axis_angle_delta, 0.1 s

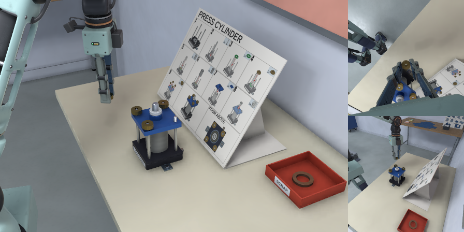R 285 401 947, 0 0 -100, 31 95 0, 26. Base. Camera 256 -566 1474, 17 83 -54, 98 -21 -1

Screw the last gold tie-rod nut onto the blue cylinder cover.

position: 3.1 -2.7 3.2; rotation: -0.03 0.07 1.00 6.7; gripper: 0.0
base: 0.0 0.0 0.0
